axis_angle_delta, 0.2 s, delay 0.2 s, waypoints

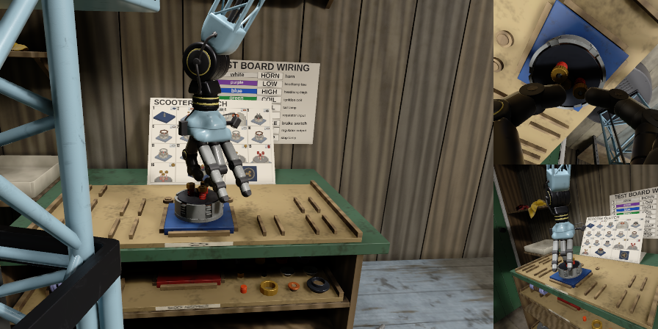R 520 -78 119, 2 2 -100, -67 -74 -3, 21, tips 0 -23 158, 30 125 157, 0 21 160, -30 125 157. Camera -281 -303 405, 95 15 -28, 16 -99 4

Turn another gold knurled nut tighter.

position: -0.9 -0.2 -0.7; rotation: 0.12 -0.06 0.99 30.5; gripper: 2.2; thumb: 0.0 0.0 0.0; index: 0.0 0.0 0.0; middle: 0.0 0.0 0.1; ring: 0.0 0.0 0.0
